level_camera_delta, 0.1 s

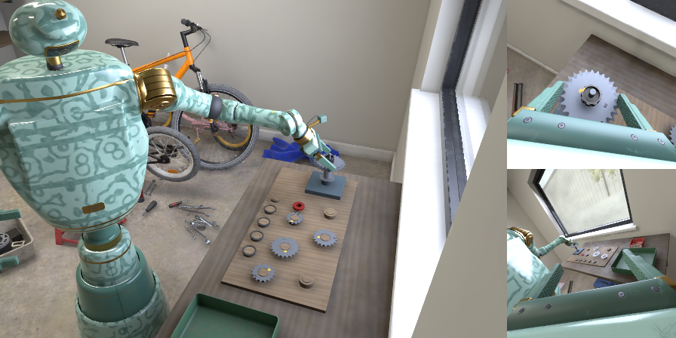R -483 568 604, 93 7 36, 34 19 -92, 110. L 269 780 1230, 71 70 3, 0 3 -100, 99. Base. Camera 919, 0 56 83, 100 0 0

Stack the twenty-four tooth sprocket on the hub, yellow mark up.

R500500500 L500500500500500500490 B500500500
